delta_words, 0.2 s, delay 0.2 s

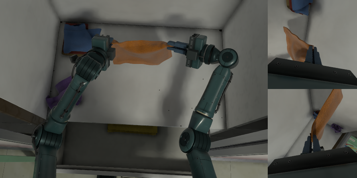R 146 869 410, -85 35 39, -2 73 -69, 7. L -77 855 417, 23 64 73, 3 -76 65, 3. Base. Camera 1916, 1 96 27, 100 -1 0

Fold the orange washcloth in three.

R right 0 tipaway 0 close 2 L right 0 tipaway 0 close 3 B500500500
